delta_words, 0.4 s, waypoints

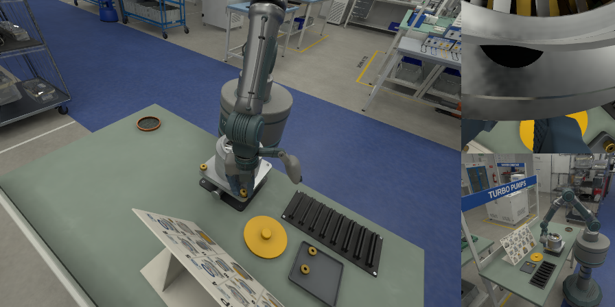R 107 550 406, 17 98 -2, 97 -17 -15, 24. Base. Camera 647, 7 69 72, 100 -10 0

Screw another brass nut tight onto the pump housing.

R left 6 down 1 near 2 cw 10 close 24 B500500500
